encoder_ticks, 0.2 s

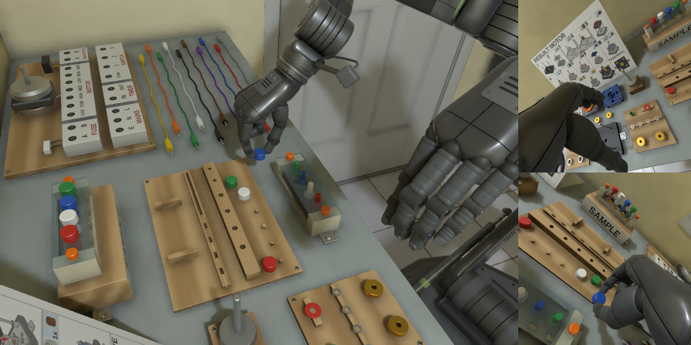R joints 127 67 -118 115 -116 60 -120, 534 -316 64, 5 -1 -100, 100 -7 5, 7, tips 15 30 124, 15 61 125, 7 44 65, -10 41 57, -21 41 52. L joints 115 17 -70 93 -111 103 -110, 531 12 240, 0 0 -100, -100 0 0, 96, tips 15 12 123, 21 -106 124, 4 -106 125, -13 -107 122, -28 -104 102. Torso joints 176. Camera 825 158 517, -39 -63 -67, -86 51 2
3498,2815,711,3359,731,2734,683,7,15,30,124,15,61,125,7,44,65,-10,41,57,-21,41,52,3356,2240,1247,3104,787,3221,795,96,15,12,123,21,-106,124,4,-106,125,-13,-107,122,-28,-104,102,176

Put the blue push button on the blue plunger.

3520,2766,722,3437,716,2822,830,0,16,37,122,16,54,123,7,44,63,-10,42,56,-21,41,52,3353,2241,1245,3105,785,3219,796,96,15,12,123,21,-106,124,4,-106,125,-13,-107,122,-28,-104,102,177
